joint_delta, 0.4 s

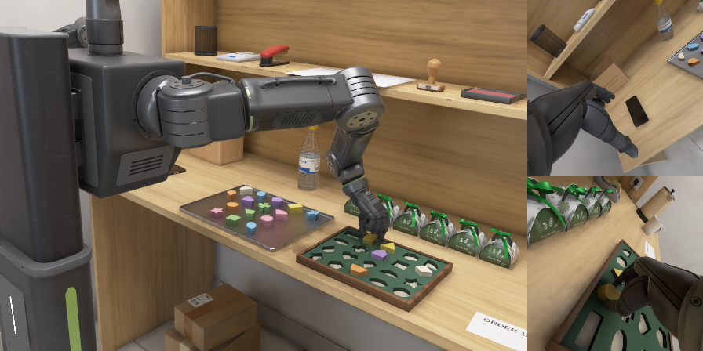R joints 98 32 -138 82 79 -76 144, 546 -326 32, 0 0 -100, 1 -100 0, 12, tips 12 21 104, 12 56 105, 6 37 55, -9 35 50, -18 34 45. L joints -57 71 82 131 83 -81 23, 360 414 281, 0 0 -100, -100 0 0, 81, tips 13 10 103, 18 -89 104, 3 -90 105, -11 -90 102, -24 -88 86. Torso joints 666. Base. Camera -454 -818 552, 72 61 -33, 66 -75 5

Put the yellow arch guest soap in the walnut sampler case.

R526513506522504481493488t501507498i501492498m500500500r500500500l501499501 L500499501501500499500500 B500500500
